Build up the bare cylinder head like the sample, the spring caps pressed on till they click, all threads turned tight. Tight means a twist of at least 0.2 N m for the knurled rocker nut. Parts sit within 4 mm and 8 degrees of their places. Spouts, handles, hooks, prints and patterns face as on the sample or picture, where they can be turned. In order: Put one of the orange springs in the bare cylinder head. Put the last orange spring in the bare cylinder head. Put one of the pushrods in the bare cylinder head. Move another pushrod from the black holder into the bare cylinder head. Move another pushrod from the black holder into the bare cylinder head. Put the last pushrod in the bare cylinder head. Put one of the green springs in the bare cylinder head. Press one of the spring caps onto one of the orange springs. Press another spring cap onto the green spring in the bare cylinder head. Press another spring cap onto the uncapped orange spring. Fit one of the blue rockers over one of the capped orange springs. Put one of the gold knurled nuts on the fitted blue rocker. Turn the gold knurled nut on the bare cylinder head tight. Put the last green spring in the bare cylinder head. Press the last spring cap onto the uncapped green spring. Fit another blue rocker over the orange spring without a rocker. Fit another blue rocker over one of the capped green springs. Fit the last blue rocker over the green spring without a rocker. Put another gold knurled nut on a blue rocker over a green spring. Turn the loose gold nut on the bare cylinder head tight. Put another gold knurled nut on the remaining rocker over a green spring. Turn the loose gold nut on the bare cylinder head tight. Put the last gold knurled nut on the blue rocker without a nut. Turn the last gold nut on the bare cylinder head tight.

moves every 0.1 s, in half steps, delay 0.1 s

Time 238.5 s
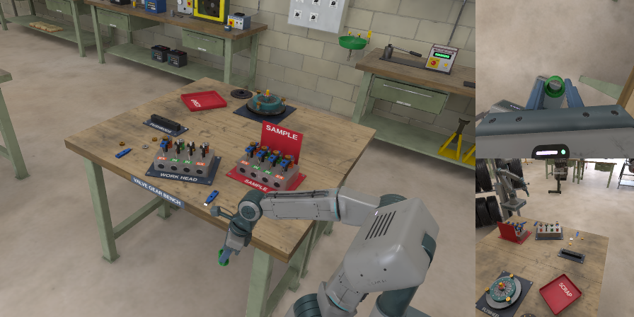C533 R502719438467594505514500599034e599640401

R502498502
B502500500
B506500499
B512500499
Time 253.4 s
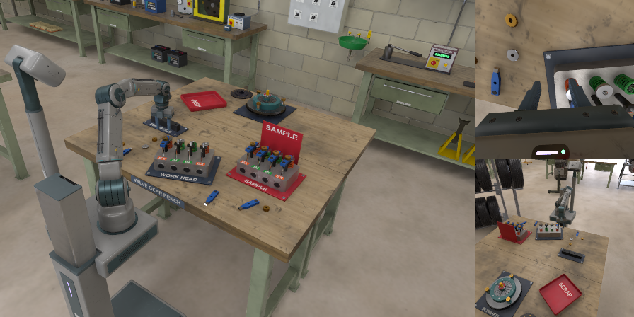C533 R415737665500600500599500485049e380659587

R412550543
R420562538e461540532
R433572533e463542531
R450578524e473540528
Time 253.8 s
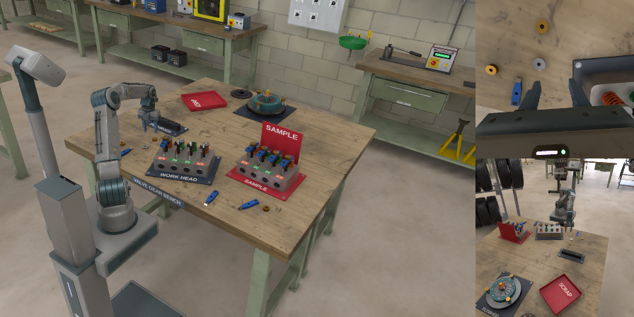C533 R396748674500600500599500485049e372667593

R470572514
R487554507
R496532501
R500512500
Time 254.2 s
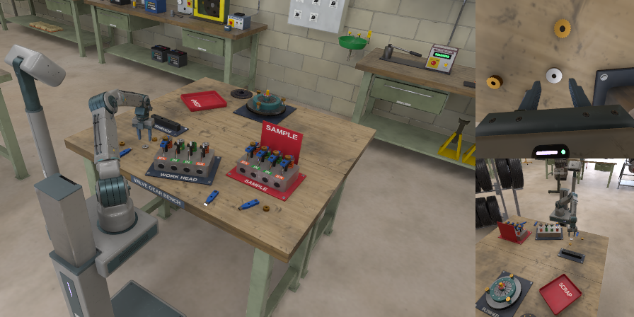C533 R388763678500600500599500485049e368674598

R500502500
hold
hold
R500510498
R500522498
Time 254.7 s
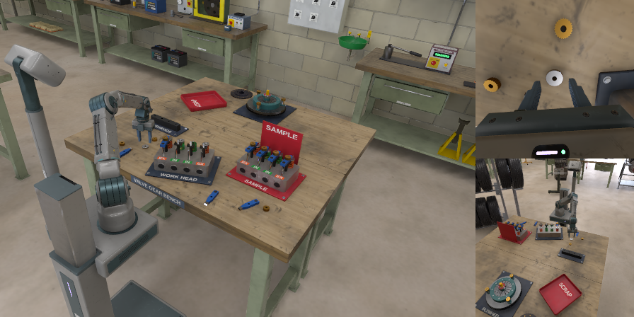C533 R388764678500600500599500485049e368675599

R500532498
R500536498
R500530498
R502520500
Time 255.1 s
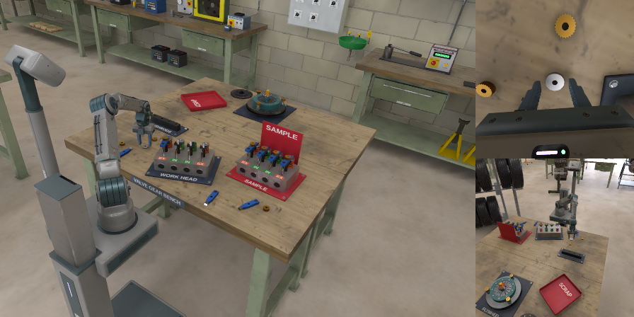C533 R387771678500600500599500484049e368677600

hold
R500502500
hold
hold
R500500500500500500474
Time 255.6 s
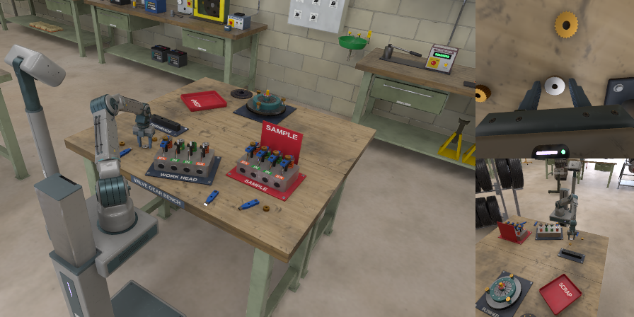C533 R387773678500600500599500484049e368678601

hold
hold
hold
R500496500
R502482500
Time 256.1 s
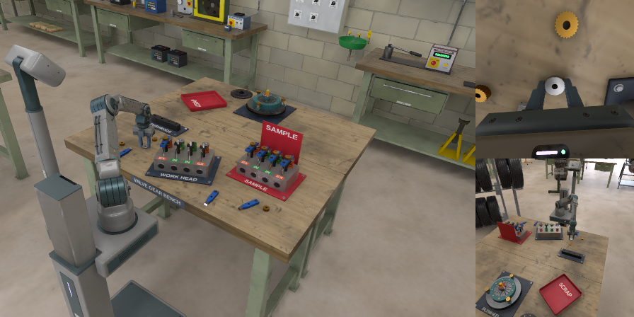C533 R387774678500600500599500484033e368678601

R502462500
R509436494
R517414491e505466475
R534408485
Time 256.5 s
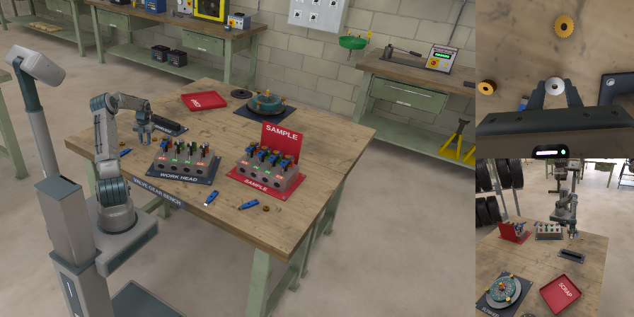C533 R388766678500600500599500485033e369674598

R547414479
R562422474
R571432468
R579442465
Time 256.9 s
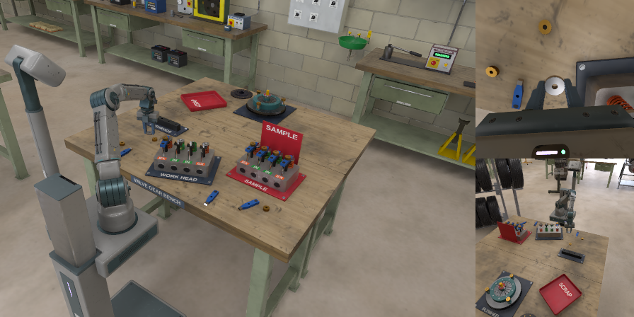C533 R398747674500600500599500485033e373666592

R584452462
R588460461e533476482
R588468459e532482484
R590476459e534486487
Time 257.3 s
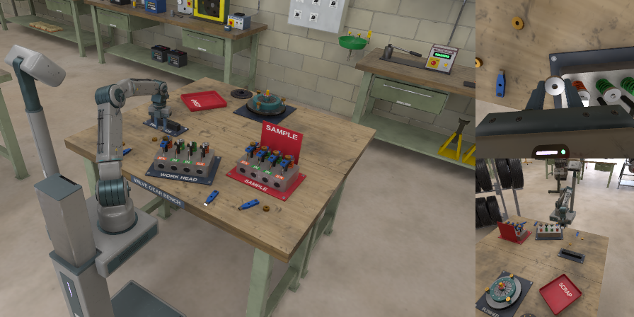C533 R416736665500600500599500485033e381659587

R594480460
R594486458
R594492458
R592500458
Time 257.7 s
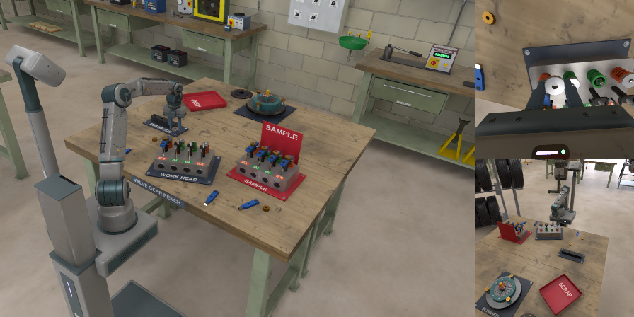C533 R437731657500600500599500485033e390656584

R588508461
R571516468
R552522476e520510510
R528524487500500500500
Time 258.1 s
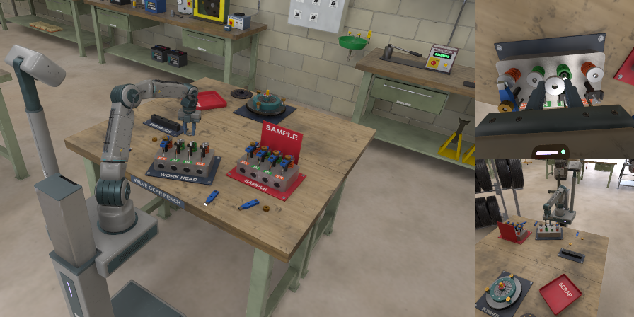C533 R455733648500600500599500484033e398656584

R509522496
hold
R500504500
hold
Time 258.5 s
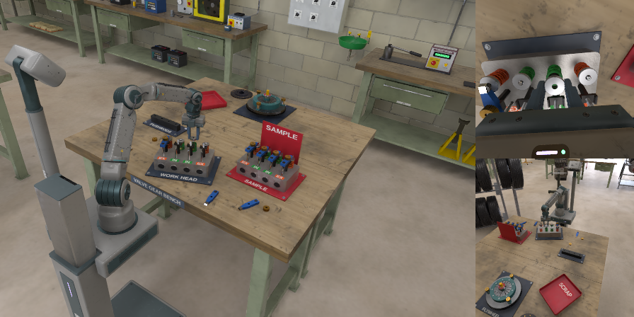C533 R459737647500600500599500485033e400658585

hold
R498506500
R498512500
R498514500
R500514500
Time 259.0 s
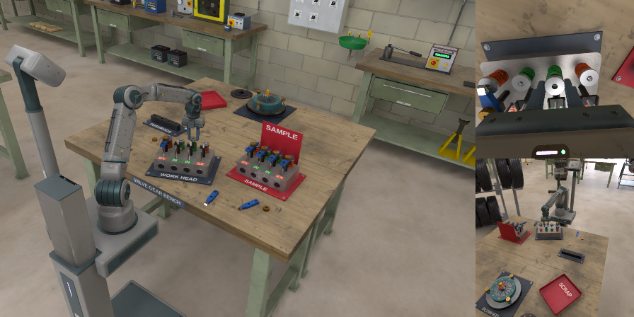C533 R459739647500600500599500485033e400658586

hold
R500504500
hold
hold
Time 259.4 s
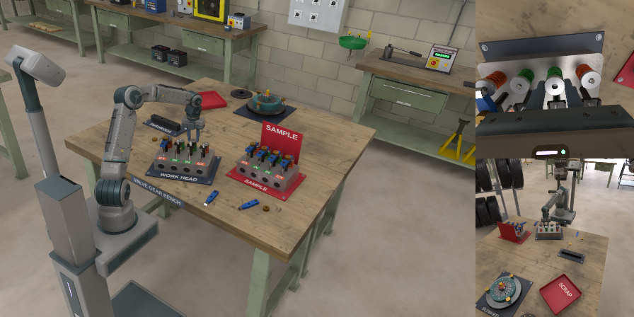C533 R459741647500600500599500484033e400658586

R500510498
R500520498
R500522500
R500520500
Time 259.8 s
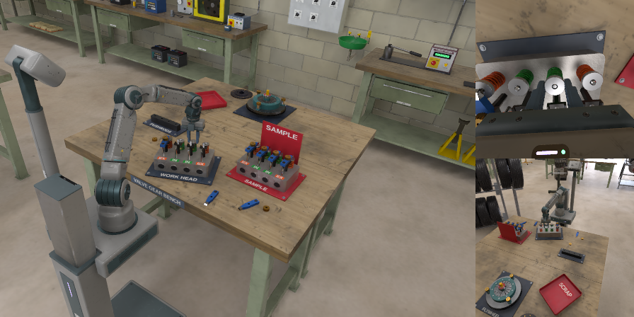C533 R459743647500600500599500484033e400659587

R500522500
R500530500
R500534500
R500536500
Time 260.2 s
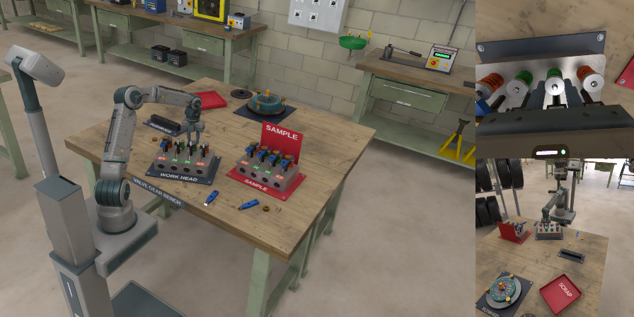C533 R459744647501600500599499485033e400659587

hold
R500534500
R500524500
R500514500
R500506500
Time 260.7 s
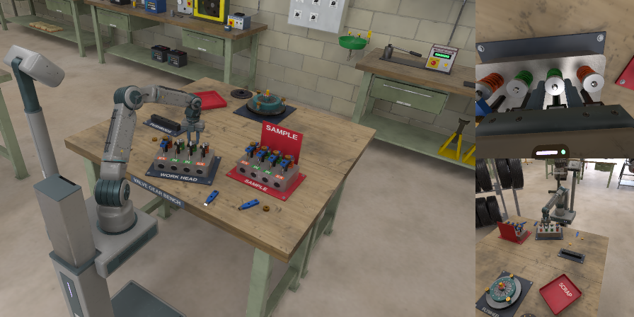C533 R459744647501600501599499485033e400659587

R500500500
hold
hold
R500500500498502502510
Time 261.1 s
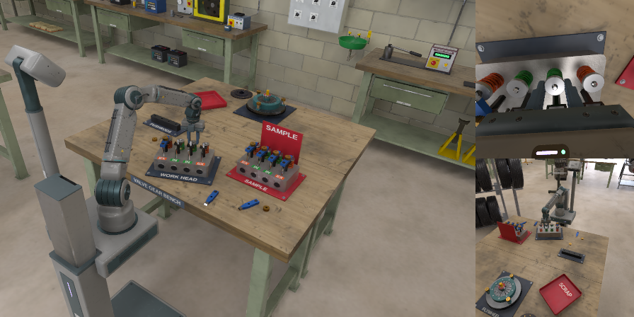C533 R459744647501600500599499485033e400659586

hold
hold
hold
R500488498
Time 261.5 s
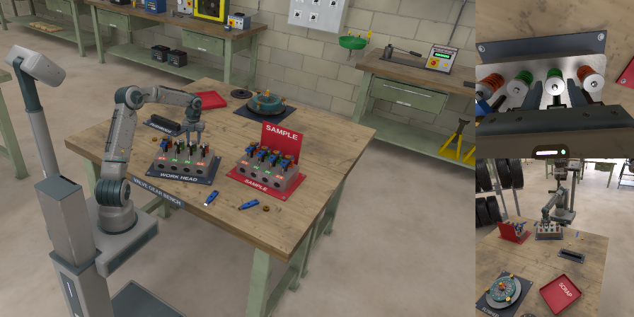C533 R459744647500600500599500484043e400659587

R500470500
R503454495500506500500
R507446484500520500500
R513450471500538500497e489484484
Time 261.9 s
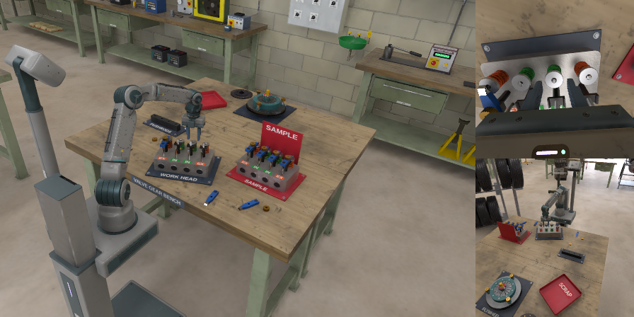C533 R459736646500600500598500480043e400658585

R517464458500556500500
R519480452500568500500
R523492447500570498500
R523498449500570498500
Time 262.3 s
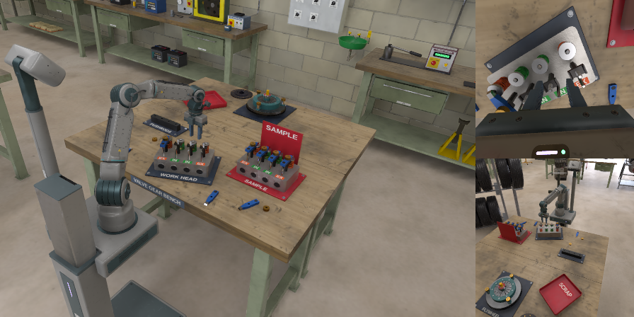C533 R463730637500600500580500440040e398654581

R521502449500570500500
R521506449500570500500e490500500
R521510447498570500500
R521512449498570500500
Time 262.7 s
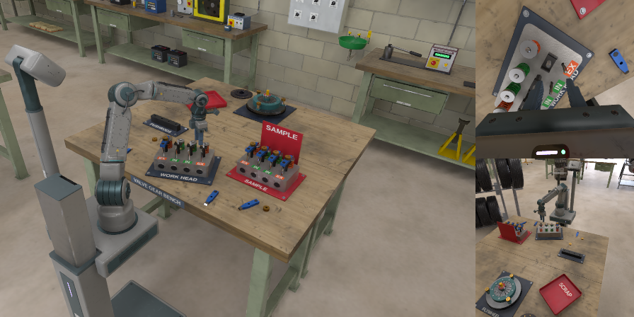C533 R468730625500600500538500408040e396652579

R523514449500570500500
R523516449500570498500
R521518447500570498500
R521520449500570500500e497512517
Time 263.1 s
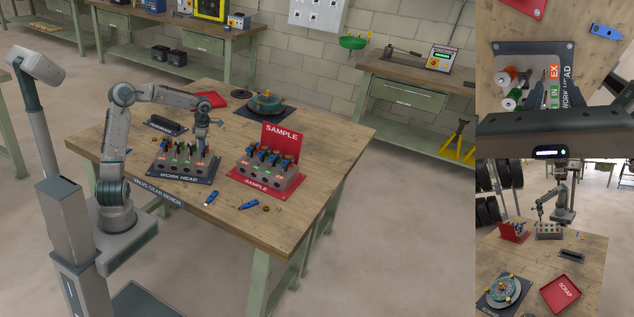C533 R473734614500600500486500401040e395653579

R521522449500570500500
R521524449498568500500
R521524449498568500500
R523526449500570498500
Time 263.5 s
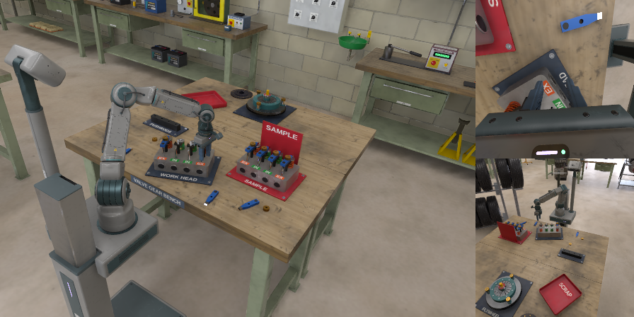C533 R478739603499600500438500422040e396655583

R523530449500570498500e509524529
R521532449500570500500e514528532
R521536449500570500500e520530531
R523540447500568500500
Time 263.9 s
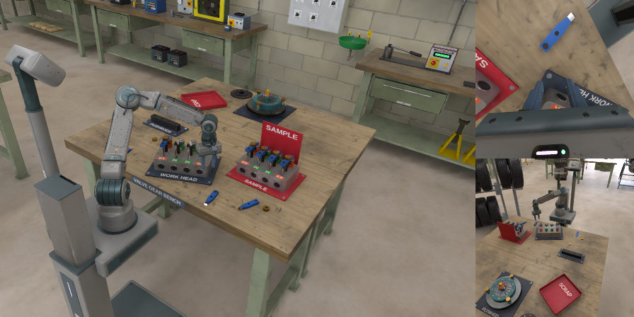C533 R483745592500600501406500465040e398660589

R521542449498568498500
R519550452498566498500
R518560456500562500500
R516556466500546500500
